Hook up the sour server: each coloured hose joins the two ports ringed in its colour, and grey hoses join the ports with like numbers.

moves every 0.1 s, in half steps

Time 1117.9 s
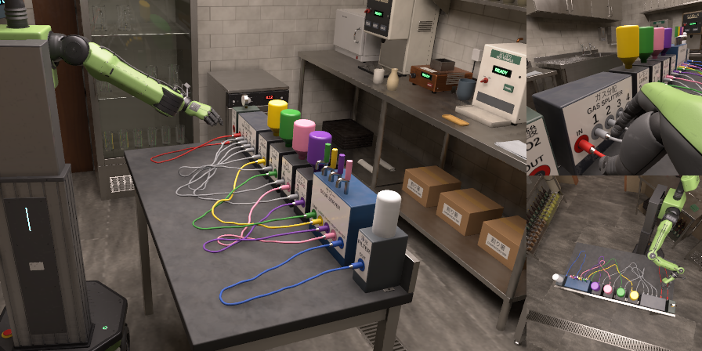C525 R458682761561573530565476428017t515524624i515570625m507543574r490540566e420640695

B535500512
B525500509
hold
hold
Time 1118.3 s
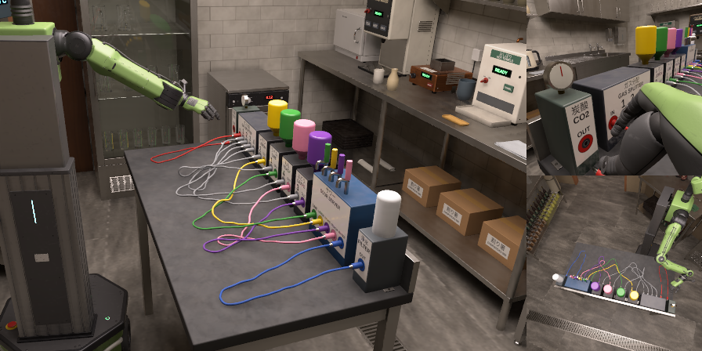C525 R453683778561573530566474430017t515524624i515570625m507543574r490540566e417640709

hold
hold
hold
hold
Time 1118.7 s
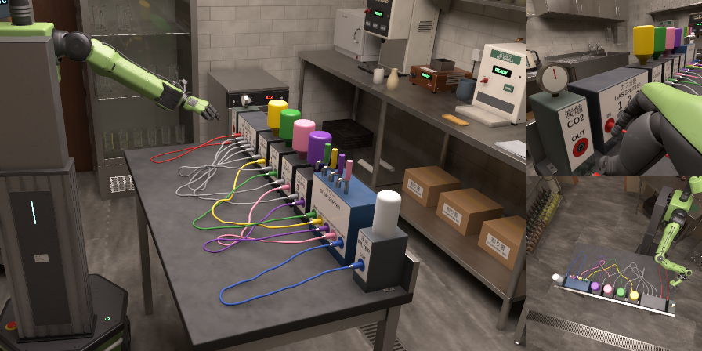C525 R454683776561573531566475429017t515524624i515570625m507543574r490540566e418640708

hold
hold
hold
hold
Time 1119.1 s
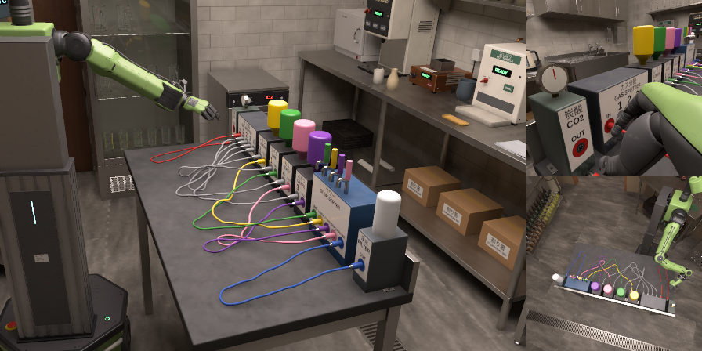C525 R454682776561573531566475429017t515524624i515570625m507543574r490540566e418640708

R502502508506506502500
R505504511514514504500
R509508516518522505500
R515510517520526506500
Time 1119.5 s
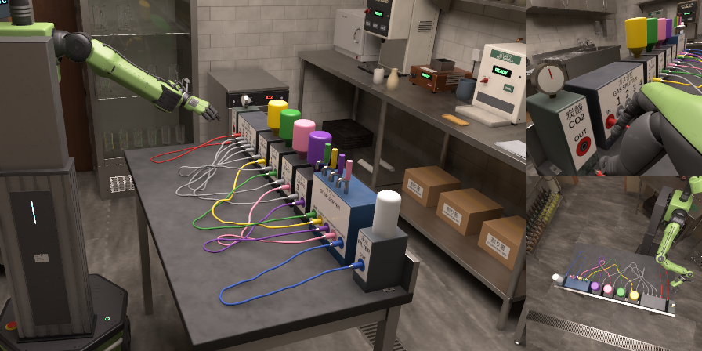C525 R455683778562572531559483421017t515524624i515570625m507543574r490540566e415643712

R517512518520530506500
R518514517517532507500
R518516512515534510500
R517518511512534511500
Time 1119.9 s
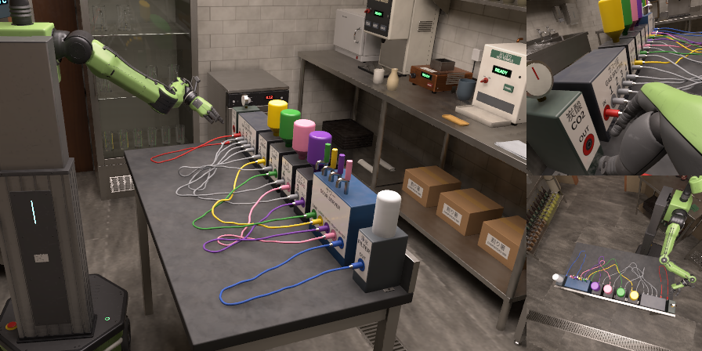C525 R460687781565572525539498408017t515524624i515570625m507543574r490540566e410647721

R513522509509534511500
R507526507508532513500
R499526504504532515500
R493526503503532517500
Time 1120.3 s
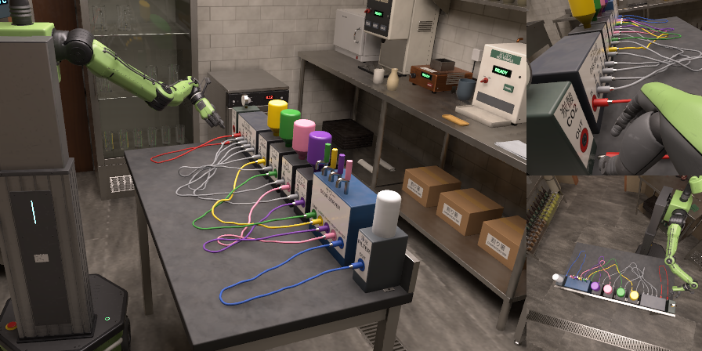C525 R461692782562577513514506401017t515524624i515570625m507543574r490540566e404648734

R486526503501530517500
R479524503499526516500
R477518502499520516500
R480514501499516512500
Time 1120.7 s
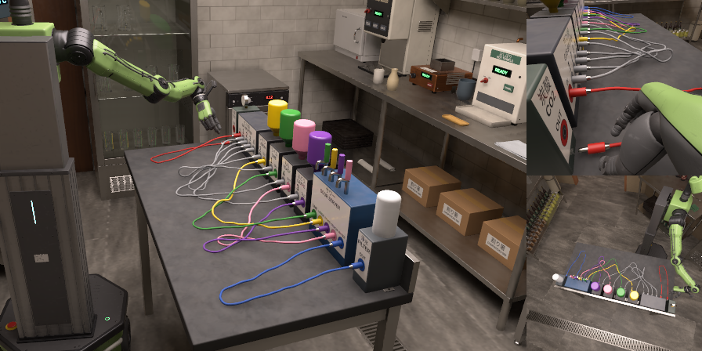C525 R457698782553585502493506400017t515524624i515570625m507543574r490540566e399644745

R488506499498508506500
R496502499
R500500500500500500500
hold
